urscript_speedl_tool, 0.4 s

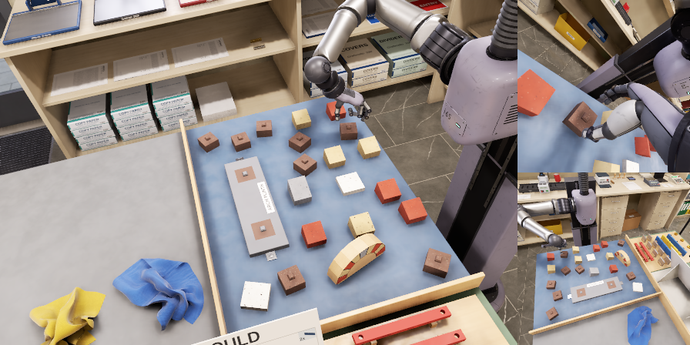R 191 798 940, 0 100 0, 100 0 -5, 59, tips 13 3 105, 20 75 105, 5 75 105, -8 34 55. Base. Camera 868, -7 73 68, 100 10 0

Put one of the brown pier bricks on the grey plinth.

speedl(in_tool([-0.001, -0.004, 0.101, 0.00, 0.00, 0.00]), a=5)
rq_move(72)
set_thumb([0.000, 0.003, 0.000])
set_index([0.000, -0.007, 0.000])
set_middle([0.000, -0.006, 0.000])
set_ring([0.000, 0.000, 0.000])
set_base([0.000, 0.000, 0.000])
